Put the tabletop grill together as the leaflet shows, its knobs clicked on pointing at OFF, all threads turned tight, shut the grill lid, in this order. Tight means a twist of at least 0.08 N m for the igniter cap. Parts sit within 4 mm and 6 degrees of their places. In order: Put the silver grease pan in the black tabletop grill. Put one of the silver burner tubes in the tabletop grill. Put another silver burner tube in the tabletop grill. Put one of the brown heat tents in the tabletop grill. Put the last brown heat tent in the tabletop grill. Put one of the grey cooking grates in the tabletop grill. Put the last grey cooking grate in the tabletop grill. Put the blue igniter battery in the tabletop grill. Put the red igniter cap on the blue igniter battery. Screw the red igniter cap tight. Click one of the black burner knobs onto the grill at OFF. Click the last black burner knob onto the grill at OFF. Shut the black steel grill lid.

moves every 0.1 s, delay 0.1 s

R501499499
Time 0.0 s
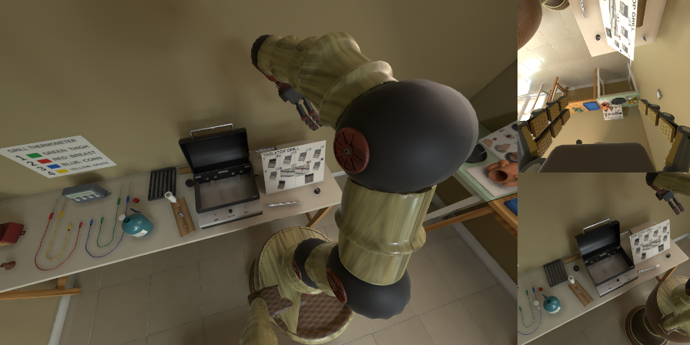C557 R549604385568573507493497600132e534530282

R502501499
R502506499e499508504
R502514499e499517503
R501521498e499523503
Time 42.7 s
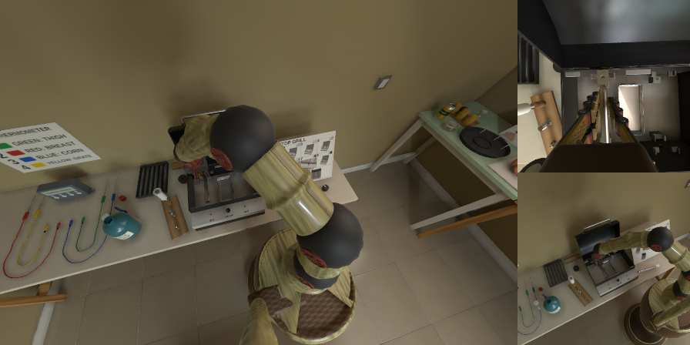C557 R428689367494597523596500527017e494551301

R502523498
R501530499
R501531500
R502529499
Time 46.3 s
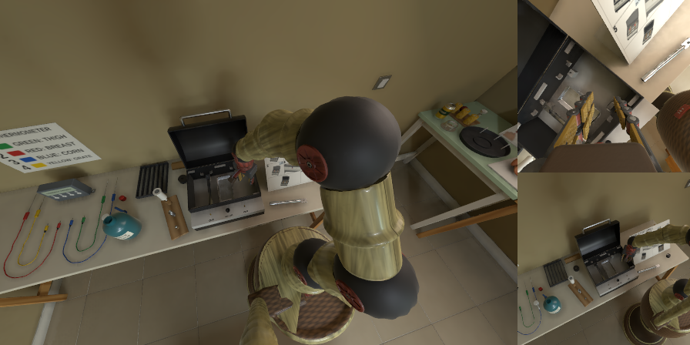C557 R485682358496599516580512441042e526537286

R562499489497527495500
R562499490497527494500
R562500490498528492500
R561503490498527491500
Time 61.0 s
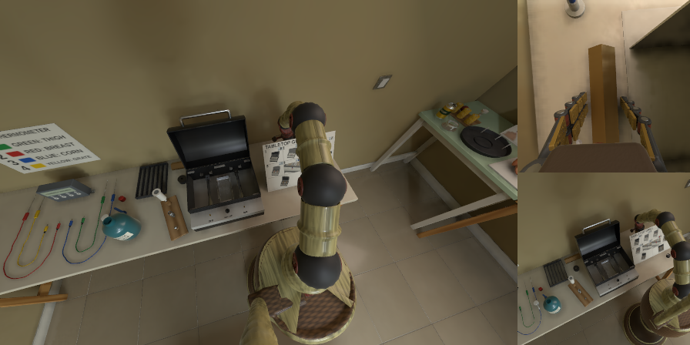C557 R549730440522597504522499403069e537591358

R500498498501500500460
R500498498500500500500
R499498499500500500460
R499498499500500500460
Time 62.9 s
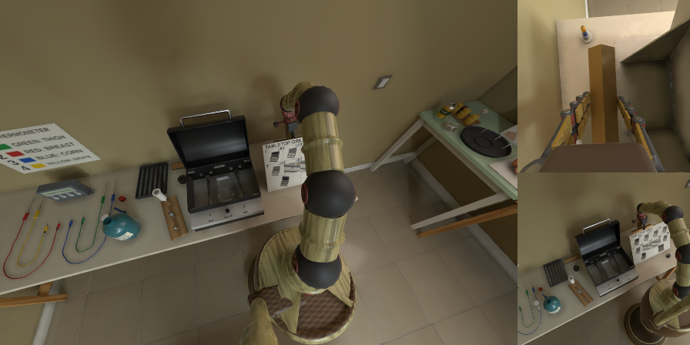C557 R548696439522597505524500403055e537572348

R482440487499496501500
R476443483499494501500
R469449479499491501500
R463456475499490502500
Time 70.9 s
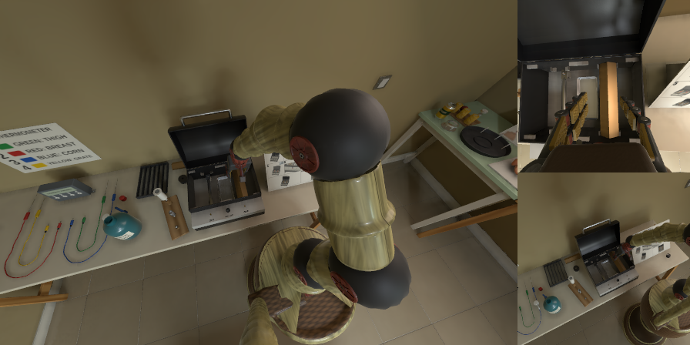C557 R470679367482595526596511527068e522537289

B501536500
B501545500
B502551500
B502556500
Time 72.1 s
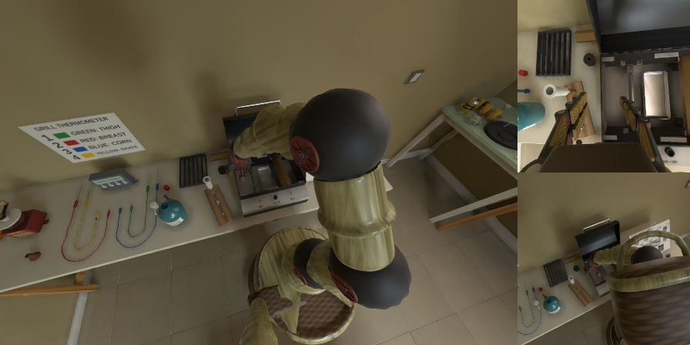C557 R471679367482595526596511527068e524537290

B501532500
B501523500
B501513500
hold
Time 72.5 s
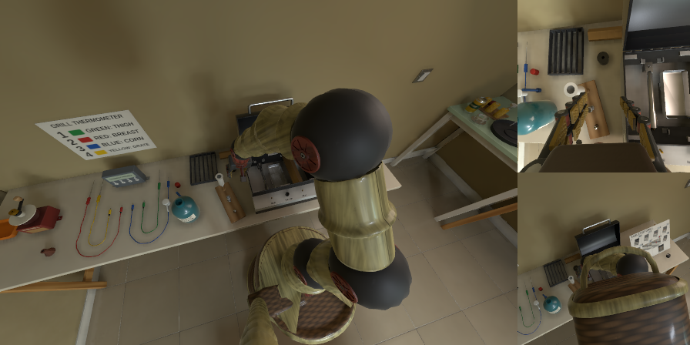C557 R472679367482595526596510527068e525536290

hold
hold
hold
hold
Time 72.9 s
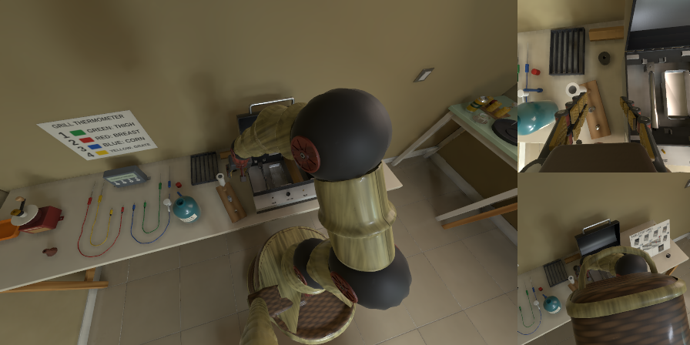C557 R471679367482595526596511527068e523537289

R493498512499508502500
R487496527498517505500
R480496540496525508500
R476497545496530509500
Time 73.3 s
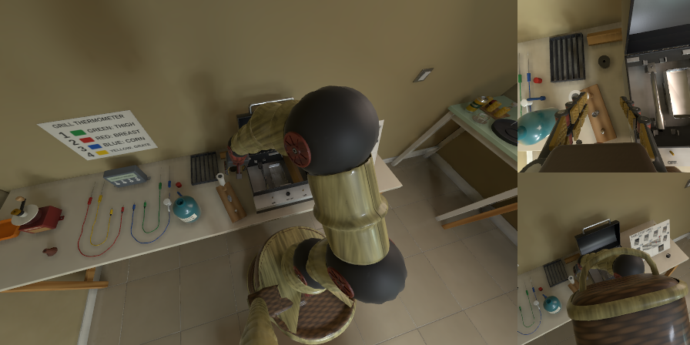C557 R468678373482595527598514516068e521538294

R472497547496532509500
R471497545495532508500
R479499545493532505500
R489501547492531500500
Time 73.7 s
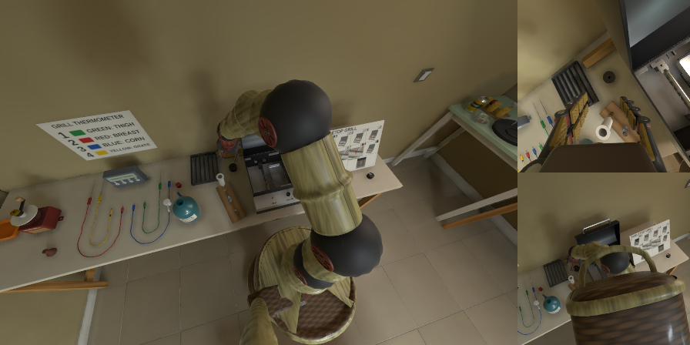C557 R456678391483595527592525471068e512544306

R497503549491531496500
R499504549492531494500
R500503548493530493500
R501503547495530492500
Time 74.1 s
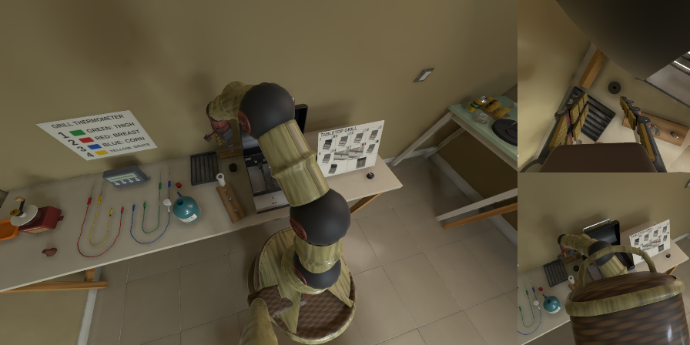C557 R452680412498598519570515430068e503556324

R501511544497528492500
R501521541498526492500
R502535532499520493500
R502548522500513495500
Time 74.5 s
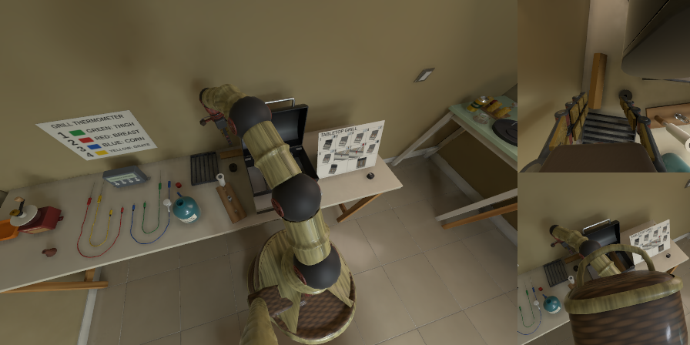C557 R452685431516598508536502407068e493577341

R502554510500507497500
R501550503501503499500
R501539500
R501529498
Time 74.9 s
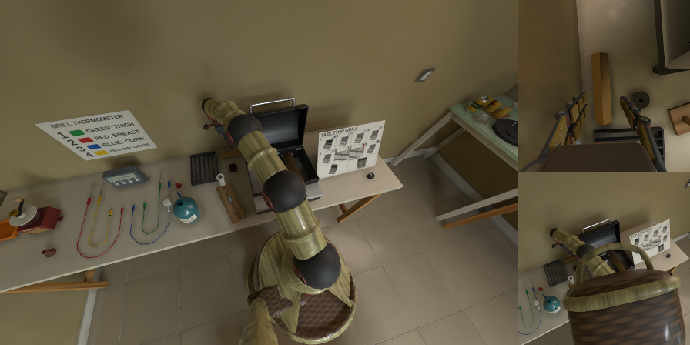C557 R452704436522597504523499403068e489597350

R501516498
Re498523502
hold
Re499518502
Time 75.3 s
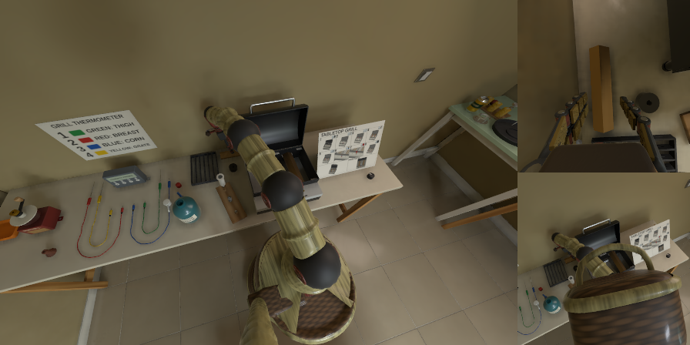C557 R452715437522597505523500403068e488602351

hold
R502499499
Re498518502
R501499499
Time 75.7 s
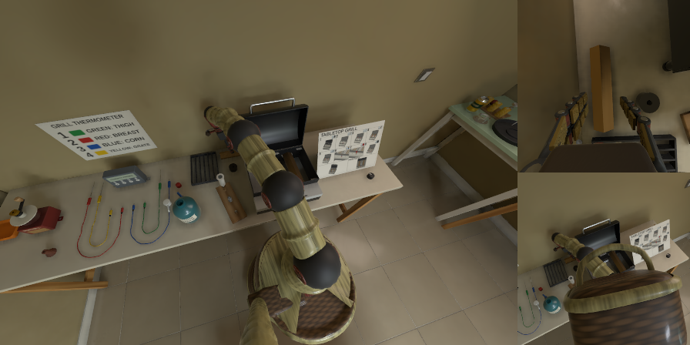C557 R452715437522597505523500403068e488602351

hold
R501498499
hold
hold
R503508501
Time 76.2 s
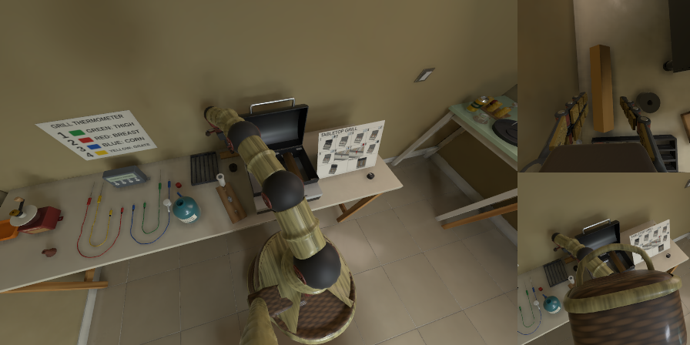C557 R452715437522597505523500403068e488603351

R504519503
R504527502
R502525502
R502520500
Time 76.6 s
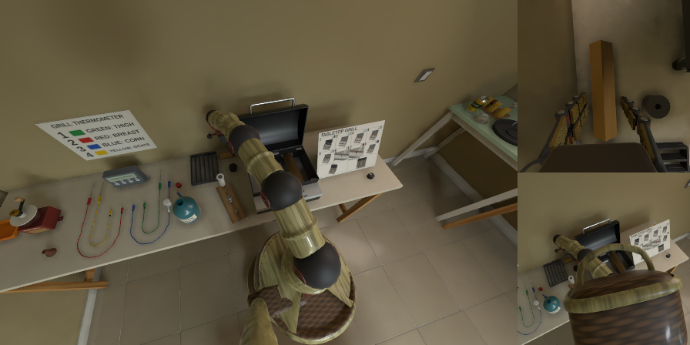C557 R453724438522597505523500403068e488609353

R502513499
R502505498
R502500498500500500500
hold
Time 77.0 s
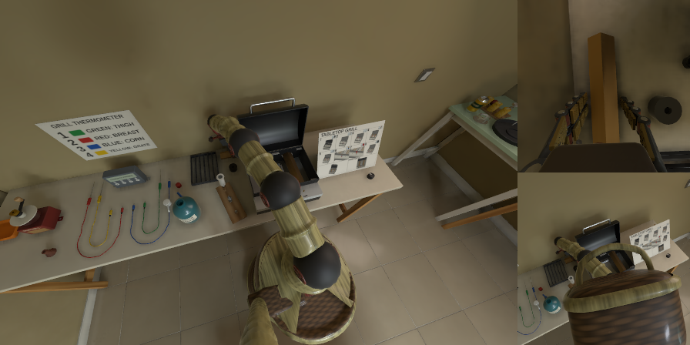C557 R453729438522597505523500403068e487614354

R501498499500500500460
R501499499500500500460
R501498499500500500460
R502498498
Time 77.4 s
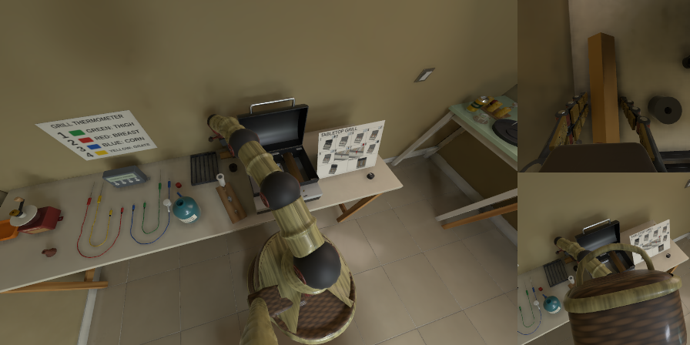C557 R453730438522597505523500403064e487614354

R502497499500500500460
R502498499500500500460
R501498499500500500490
R501498499500500500490
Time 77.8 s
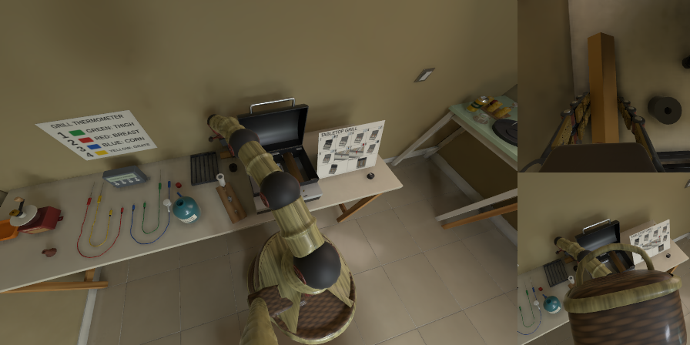C557 R453729438522597505523499403055e487614354

R501498499500500500490
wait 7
R501497498
hold
hold
hold
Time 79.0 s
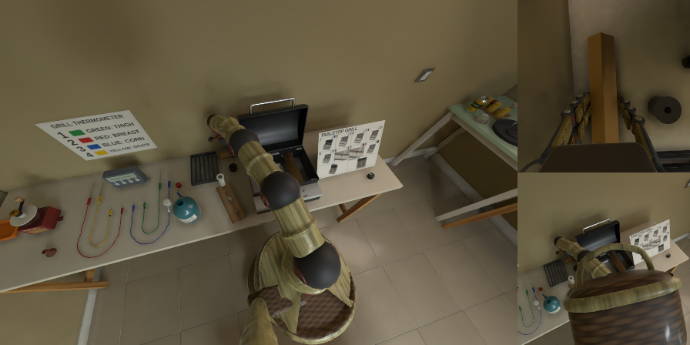C557 R453729438522597505523499403055e487614354

R502481499
R502463499
R501444499
R502437498
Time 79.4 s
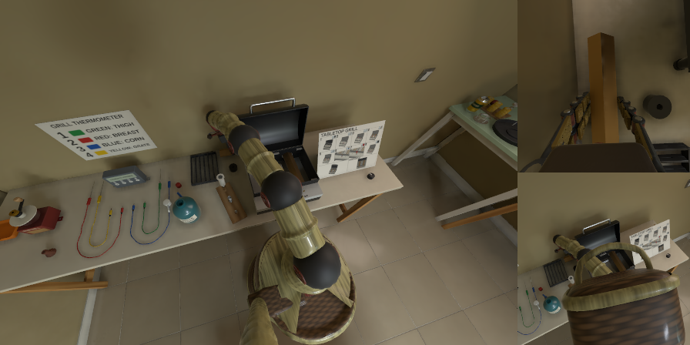C557 R453720438522597505523500403055e488609352

R500433498500499500500
R497433497499498500500
R490435494499494500500
R483440489499489501500
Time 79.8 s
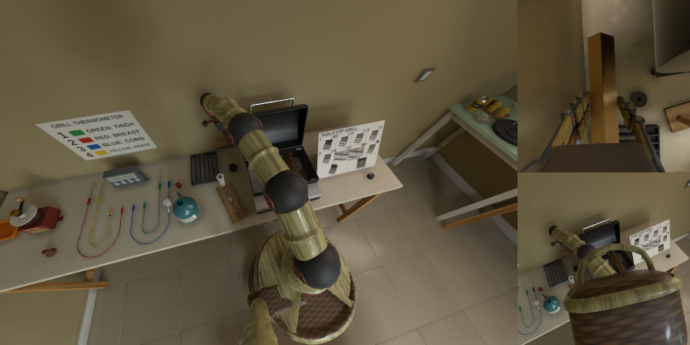C557 R451694438521598506526500403055e490593349

R470455477498481501500
R462471466497473502500
R466482454497468502500
R480487446497467502500
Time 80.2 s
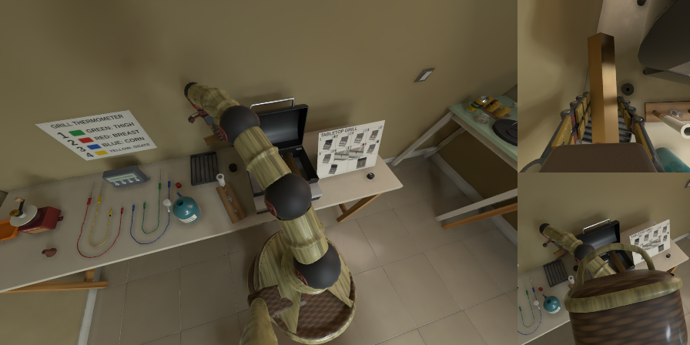C557 R438678427517598509555498416055e487580340

R497489440498468501500
R509491437498471501500
R518493438498474500500
R524496440498477499500
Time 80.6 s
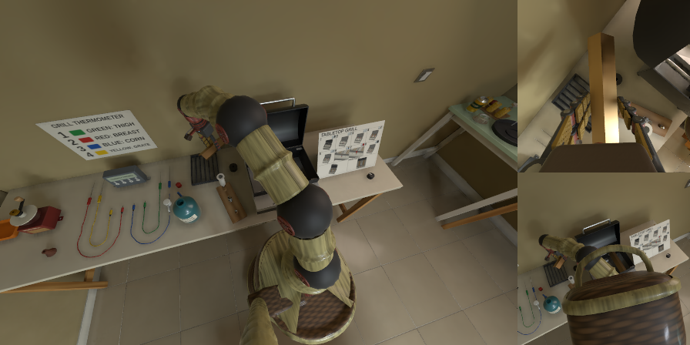C557 R437675402510599514586498449055e492562323

R528498443498479499500
R532499445498480499500
R538498448498481499500
R544499452499481499500
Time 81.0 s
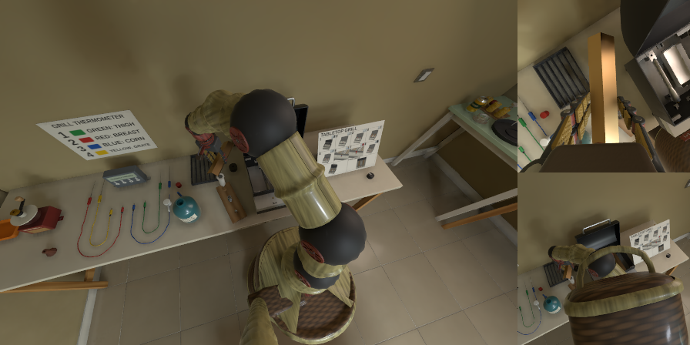C557 R449675379506599515598497478055e502548306

R551501461500481499500
R557503470501482500500
R561504482501485500500
R563505492501487500500
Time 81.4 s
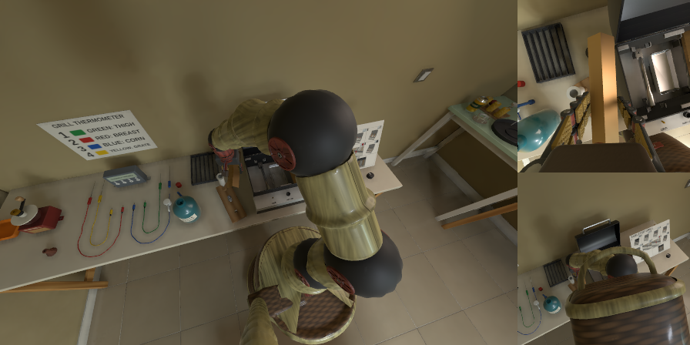C557 R470676365501598518600498506055e517539293

R563506503502489500500
R561506511502491501500
R556505517502493501500
R549506518502495501500
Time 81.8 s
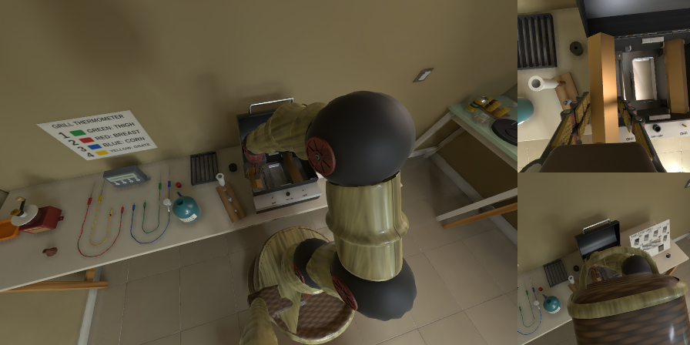C557 R495679367496598520598500521055e528536287

R534510514502497500500
R519513508
R508509503
hold
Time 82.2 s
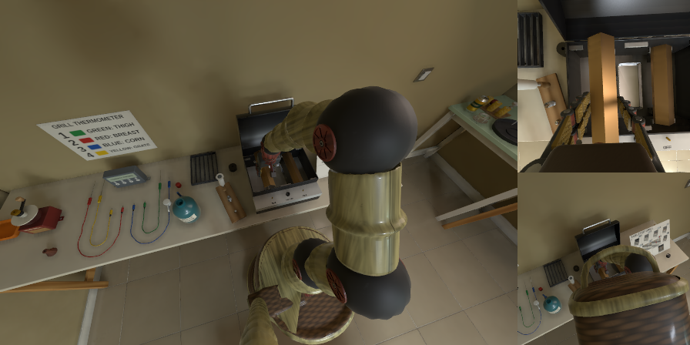C557 R506683372494597521597500525055e531537291

hold
hold
R502501502501500500500
R502503504
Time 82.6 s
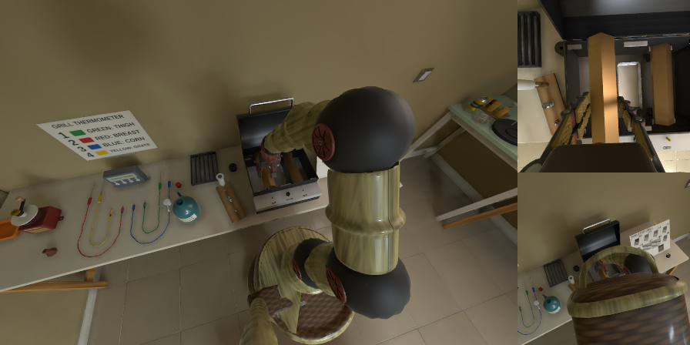C557 R507685372495597522597499525055e531538292

R502505503
R502504501501500501500
R502506500
R501509499501500500500
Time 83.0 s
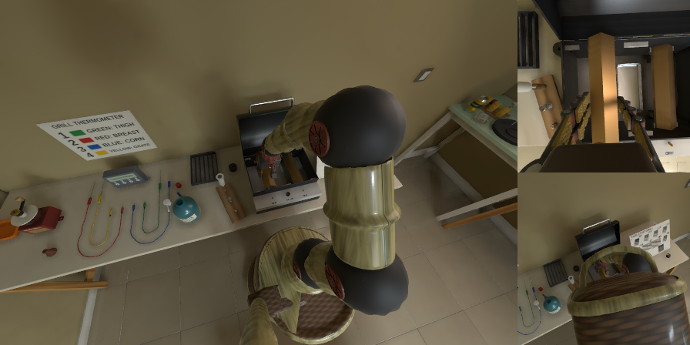C557 R507687373494597523597500525055e531539294

R501515499
R501521499
R501522500
R501521499
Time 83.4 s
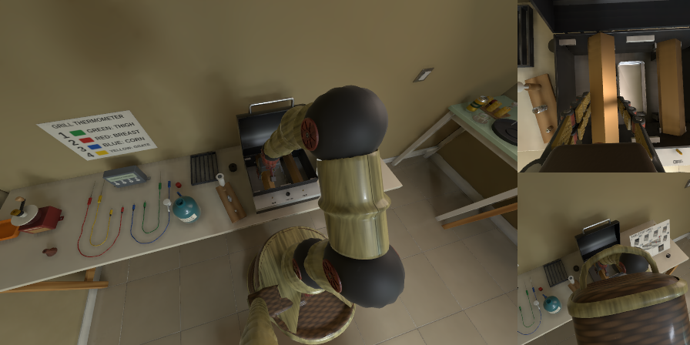C557 R507695374495597523597499525055e529542299

R501516499
R501511498
R501504499
hold
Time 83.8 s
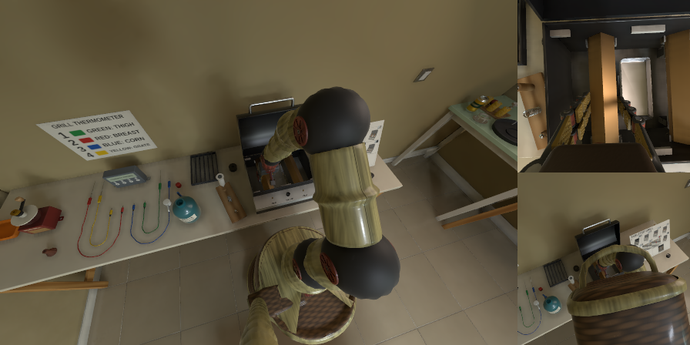C557 R507702373495597523597499525055e528546304

hold
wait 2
R501499500
hold
hold
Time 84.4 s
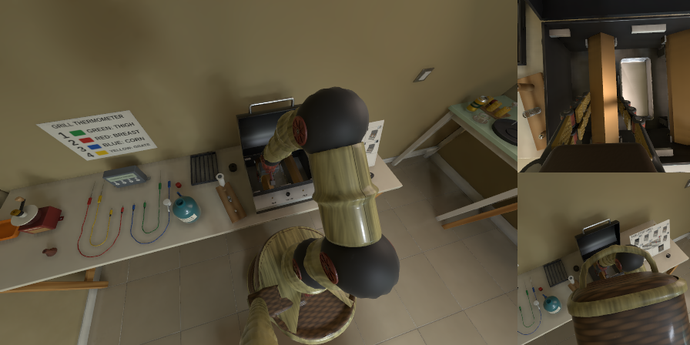C557 R507702374495597523597499525055e528546305

hold
R501499499500500500512
hold
hold
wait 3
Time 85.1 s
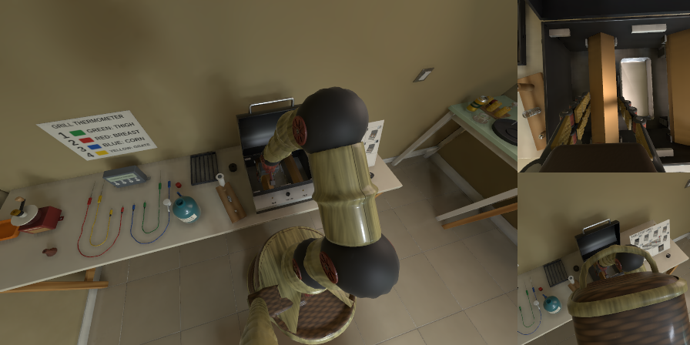C557 R507702374495597523597499525061e528546305

hold
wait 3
R501483499
R500467500
R493452501501500501500
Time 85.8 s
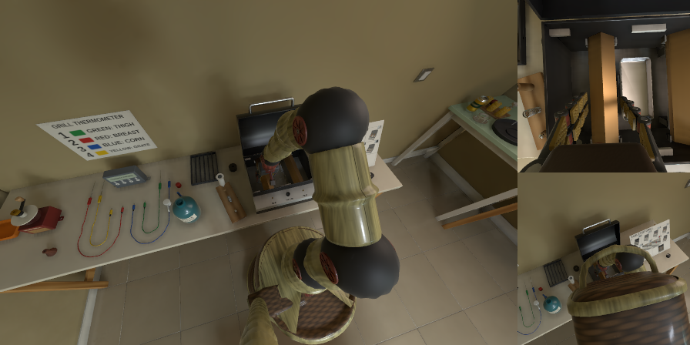C557 R507701373495597523597499525068e528545303

R484451502501500502500
R466464507501500503500
R451484512500500503500
R442497517499500503500
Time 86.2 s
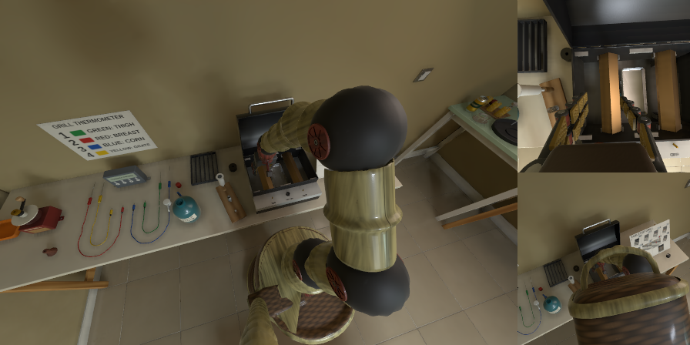C557 R499683376492597525597501525068e529538293

R441500519
R443499519498500502500
R444498518497500501500
R445498519497500501500
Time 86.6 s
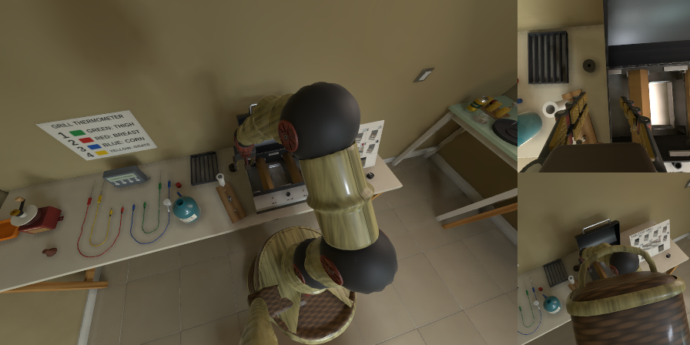C557 R476682382491597523597503525068e520542301

R444499521496500500500
R445500522496500500500
R445500523495500499500
R446500523495500499500
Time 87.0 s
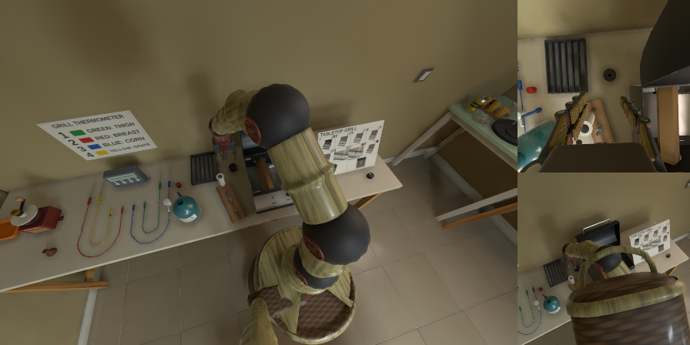C557 R452683391493598517597503524068e506549312

R446500523495500499500
R447501523495500498500
R448504522494500498500
R453515521495500498500
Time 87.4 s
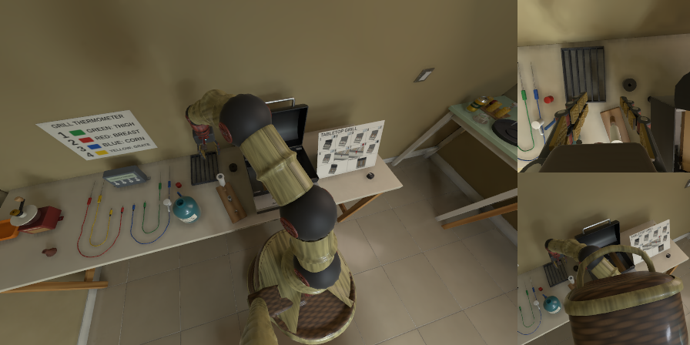C557 R429683400497600509597501524068e491562324

R458527518496500499500
R469540514497500500500
R479548510498500500500
R490551504
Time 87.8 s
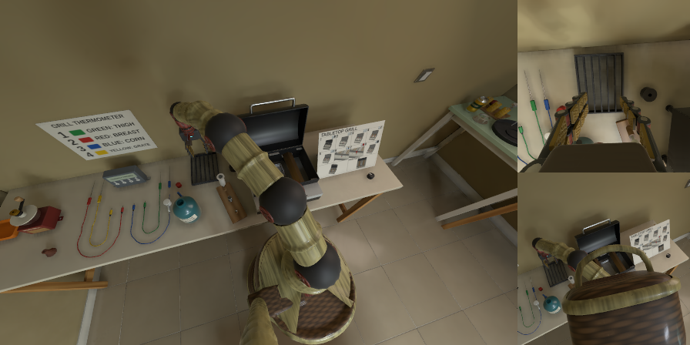C557 R412694408500600501597500523068e478584334

R496546501
R501536499
R502526499
R502513500
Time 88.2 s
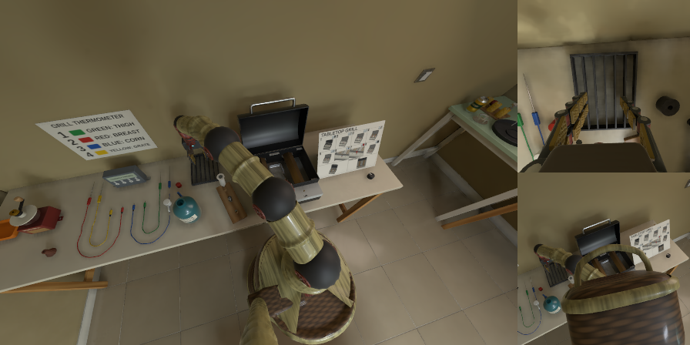C557 R408714409501600500597499523068e473598339

R502504500
hold
hold
hold
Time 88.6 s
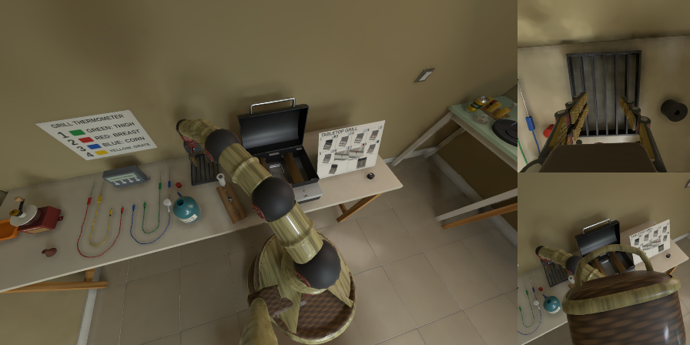C557 R408718409500600500597500523068e473600339

hold
R502498498
hold
hold
hold
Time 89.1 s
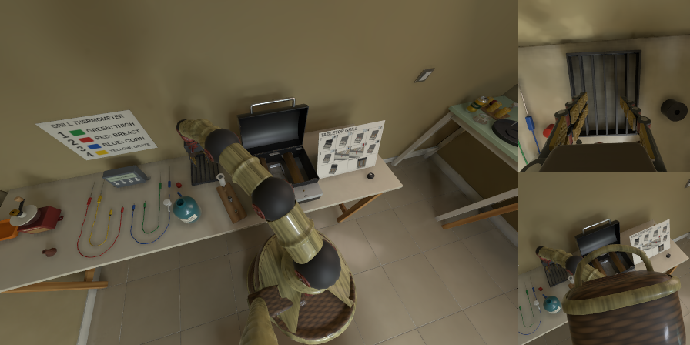C557 R408718409500600500597500523068e473600339

R503510497
R505522496
R505526495
R503518497
R503508498500501500500
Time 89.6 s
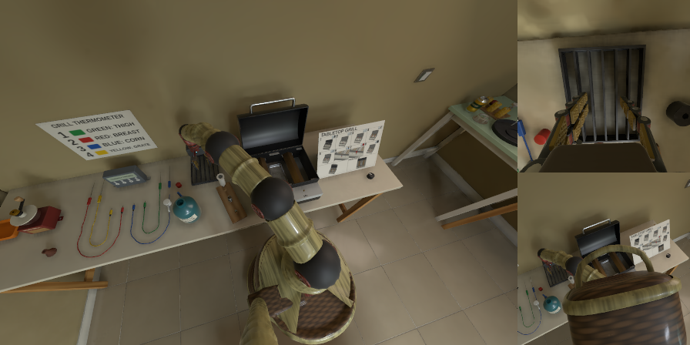C557 R409725408500600500597500523068e472604340

R503502498
hold
R501497499500500501460
R501497499500500500460
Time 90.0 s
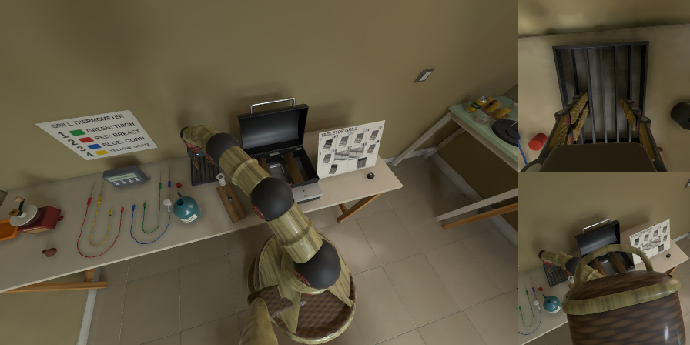C557 R410728408500600500597500522068e472605340

R502498499500500500460
hold
R501498499500500500460
R501497499500500500460
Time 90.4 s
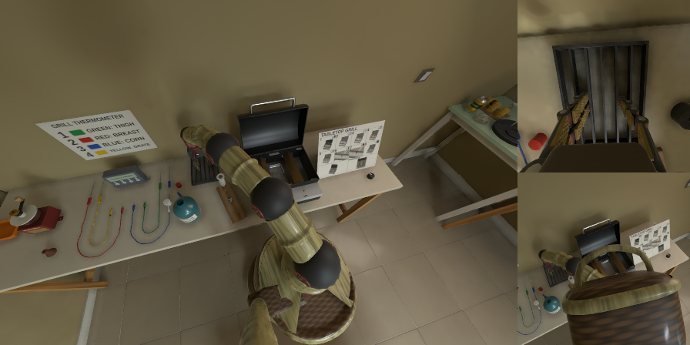C557 R410728408500600500597500522060e472605340

R501497499500500500490
R501497499500500500490e500512501
R501497499500500500490
hold
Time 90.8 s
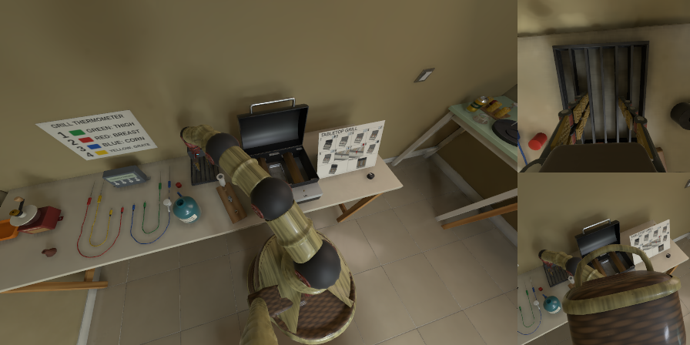C557 R410728408500600500597500523060e472606340

hold
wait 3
R502482499
R502464499
R501444500501500501500
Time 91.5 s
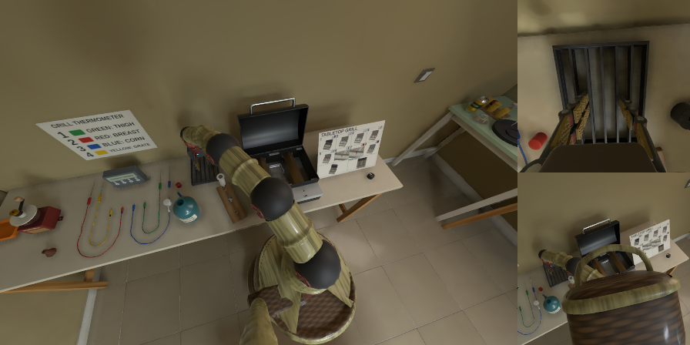C557 R410727407501600499597499523060e473605339

R502433498
R504430496
R507432493
R515439486
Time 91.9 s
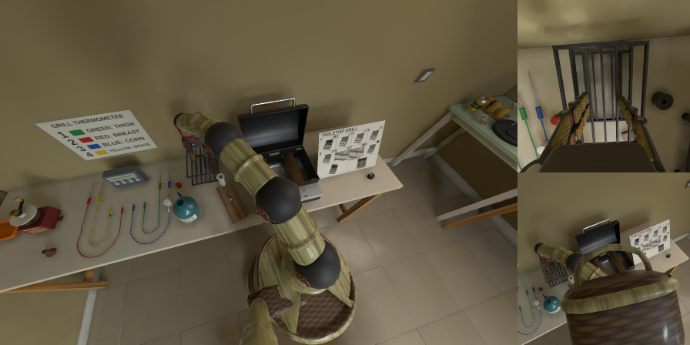C557 R410703407500600501597500523060e476589335

R524447477
R535464466
R542481458
R546491455
